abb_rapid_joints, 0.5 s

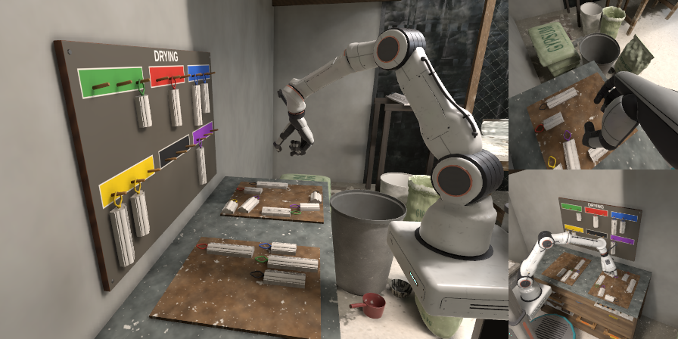R joints 50 30 84 -39 61 103, 484 -574 1009, 50 -11 -86, -77 -51 -39, 32, tips 22 29 161, 22 104 162, 9 62 105, -14 57 94, -30 56 85. Torso joints 537. Base. Camera 490 741 1382, 9 -94 -32, -100 -9 -1
MoveAbsJ [49.8,30.3,84.1,-38.7,60.7,103.0], vmax, fine, tool0;
g_MoveTo 32.3;
Set_thumb [21.7,29.1,160.6];
Set_index [22.1,103.9,161.8];
Set_middle [9.2,61.6,105.0];
Set_ring [-14.1,57.1,93.5];
Set_little [-30.2,55.8,84.9];
Set_torso [537.0];
Set_base [0.0,0.0,0.0];

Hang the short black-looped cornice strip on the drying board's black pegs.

MoveAbsJ [51.7,42.0,74.9,-49.4,82.1,102.9], vmax, fine, tool0;
g_MoveTo 32.8;
Set_thumb [21.6,29.1,160.7];
Set_index [21.9,103.8,161.8];
Set_middle [9.2,61.6,105.2];
Set_ring [-14.2,57.2,93.7];
Set_little [-29.8,55.8,84.9];
